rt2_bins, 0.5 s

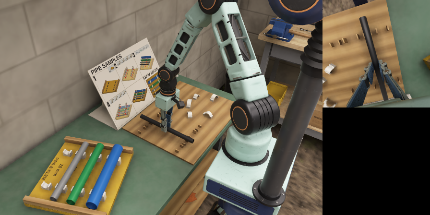R 400 -151 58, 0 0 -100, 9 100 0, 18. Base. Camera -70 749 943, 38 -69 -61, -87 -50 2

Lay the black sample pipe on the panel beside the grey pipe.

0 167 190 162 128 128 82 237 128 128 128
